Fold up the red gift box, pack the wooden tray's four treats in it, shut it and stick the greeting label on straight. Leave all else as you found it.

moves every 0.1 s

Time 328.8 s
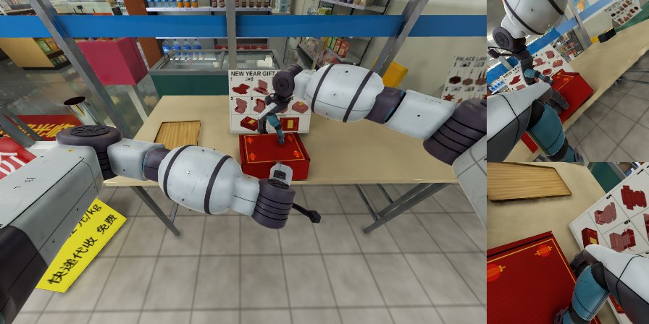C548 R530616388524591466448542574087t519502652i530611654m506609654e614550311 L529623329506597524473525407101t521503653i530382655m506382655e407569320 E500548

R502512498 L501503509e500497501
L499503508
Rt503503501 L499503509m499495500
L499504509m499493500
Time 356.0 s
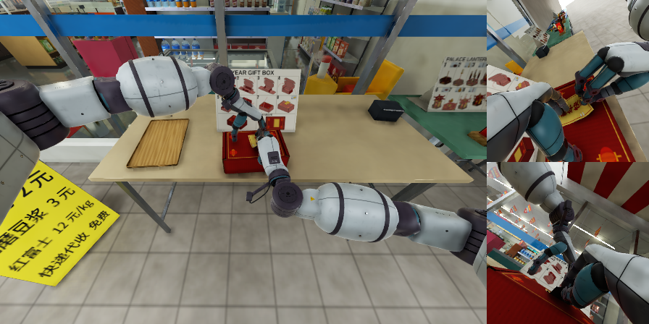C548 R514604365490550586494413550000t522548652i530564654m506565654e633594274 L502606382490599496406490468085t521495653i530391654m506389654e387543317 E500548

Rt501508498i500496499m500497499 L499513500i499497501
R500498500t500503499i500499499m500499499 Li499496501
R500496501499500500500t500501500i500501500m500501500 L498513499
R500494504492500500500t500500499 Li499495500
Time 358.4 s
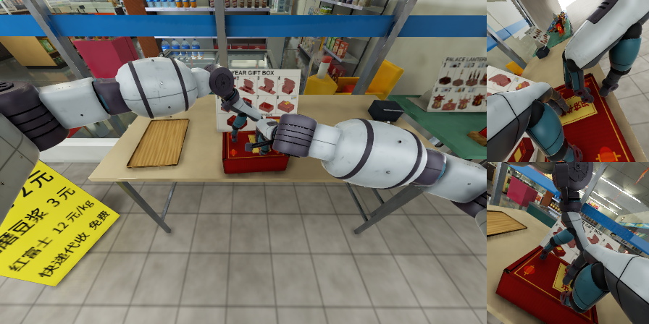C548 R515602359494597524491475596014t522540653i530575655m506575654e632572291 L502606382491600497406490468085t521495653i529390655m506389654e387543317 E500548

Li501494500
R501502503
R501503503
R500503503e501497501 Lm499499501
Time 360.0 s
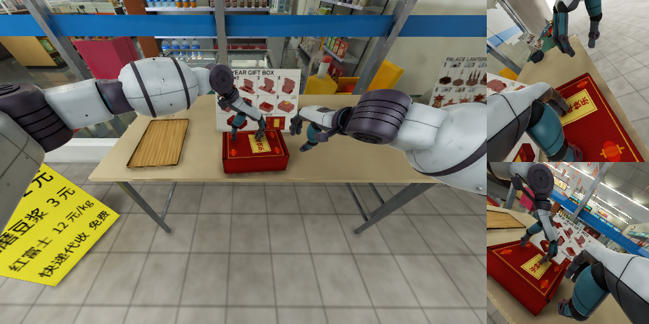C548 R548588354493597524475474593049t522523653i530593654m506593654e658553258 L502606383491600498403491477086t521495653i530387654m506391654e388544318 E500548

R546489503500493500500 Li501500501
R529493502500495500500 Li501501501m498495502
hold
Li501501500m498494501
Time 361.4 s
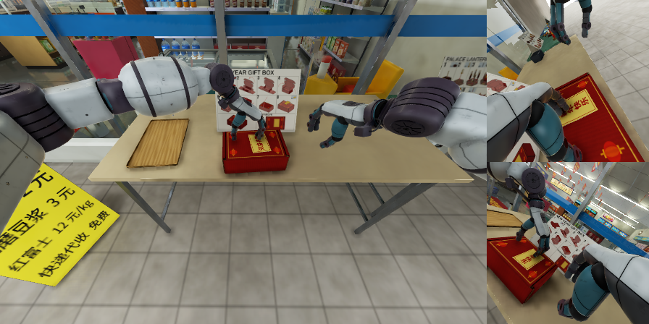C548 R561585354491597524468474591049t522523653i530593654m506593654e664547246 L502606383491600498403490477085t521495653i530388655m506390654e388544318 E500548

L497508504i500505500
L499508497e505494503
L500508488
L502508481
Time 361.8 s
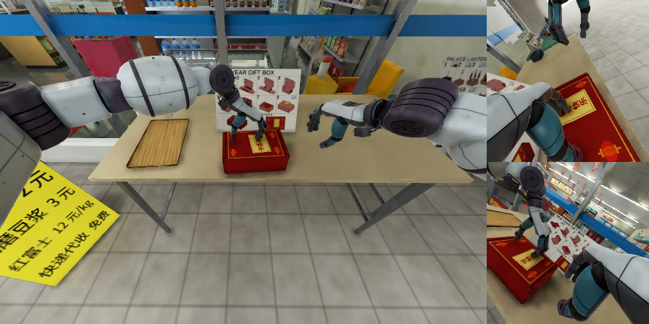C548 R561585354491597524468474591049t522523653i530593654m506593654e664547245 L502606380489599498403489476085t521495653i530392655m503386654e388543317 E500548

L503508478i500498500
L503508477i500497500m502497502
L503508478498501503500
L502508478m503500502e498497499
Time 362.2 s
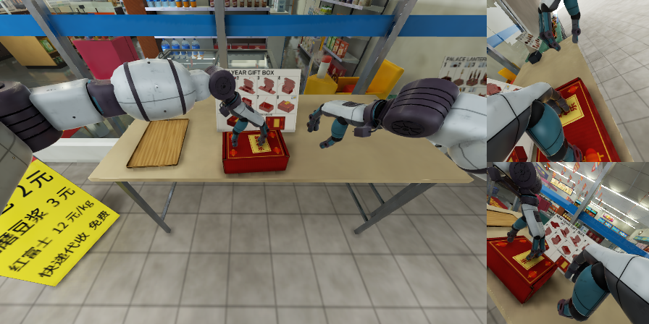C548 R561585354491597524468474591049t522523653i530593654m506593654e664547245 L503606372489599499404490476088t521495653i530390655m503384654e384543315 E500548

L502508478m504501502e499495500
L502508478m504502502
L502505479m504503501
L498490487498498502500m503503501
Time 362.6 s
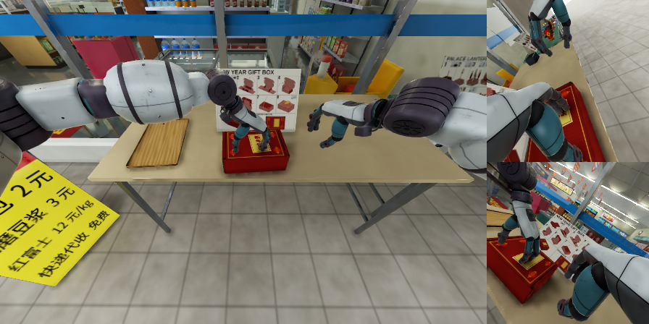C548 R561585354491597524468474591049t522523653i530593654m506593654e664547245 L504605363489599499404489476086t521495653i530390655m507387655e382541314 E500548

L492474497498495500500
L481466507500493498500m500502500e483484489
L471471511500493497500m498501499e478487485
L464476514500493497500e475492482
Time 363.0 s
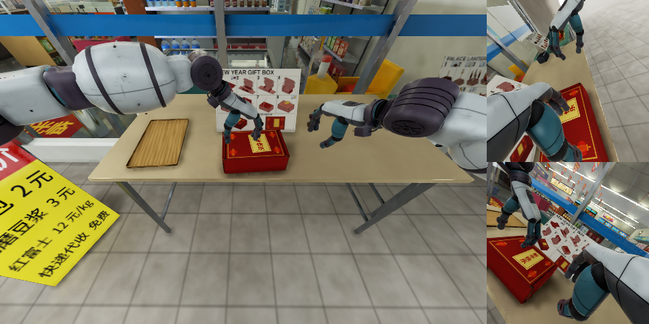C548 R561585354491597524468474591049t522523653i530593654m506593654e664547245 L497594366492600498406492467085t521495653i530390655m507389655e375536309 E500548

L462480516501493497500e475495481
L462481516501493497500e474495479
L463481515501493497500e478496481
L463480516501493497500e478496480
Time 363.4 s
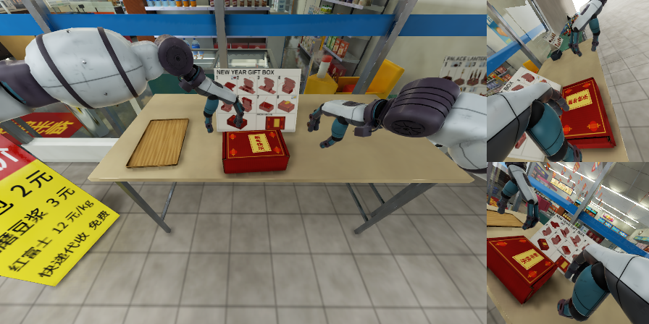C548 R561585354491597524468474591049t522523653i530593654m506593654e664547245 L479584373498600499410498456085t521495653i530390655m506389655e364534300 E500548

L465482514501493497500e481497482
L478489509501496498500
L492497503
hold
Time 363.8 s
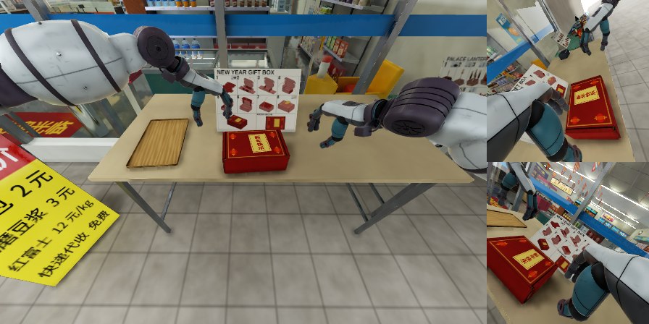C548 R561585354491597524468474591049t522523653i530593654m506593654e664547245 L471580376500600500412500452085t521495653i530390655m506389655e359533295 E500548

hold
L501500500
hold
hold
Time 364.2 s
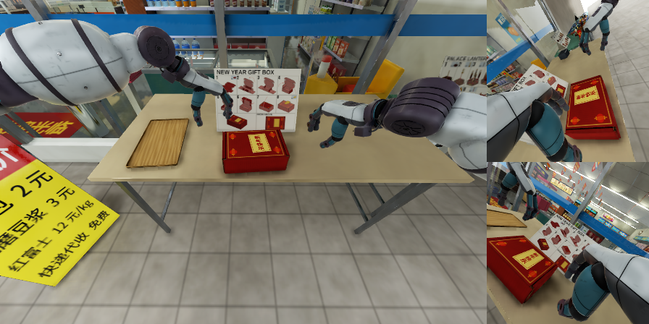C548 R561585354491597524468474591049t522523653i530593654m506593654e664547245 L471580376500600500412500452085t521495653i530390655m506389655e359533296 E500548

L500500500
hold
hold
hold
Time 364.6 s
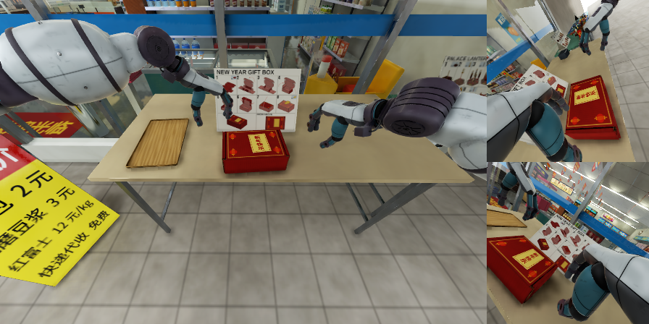C548 R561585354491597524468474591049t522523653i530593654m506593654e664547245 L471580376500600500412500452085t521495653i530390655m506389655e359533296 E500548

hold
hold
hold
hold
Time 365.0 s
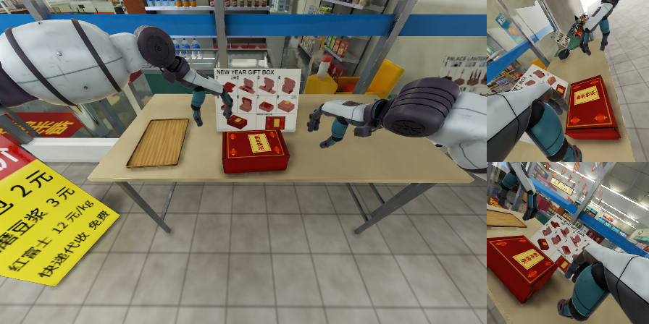C548 R561585354491597524468474591049t522523653i530593654m506593654e664547245 L471580376500600500412500452085t521495653i530390655m506389655e359533296 E500548

done
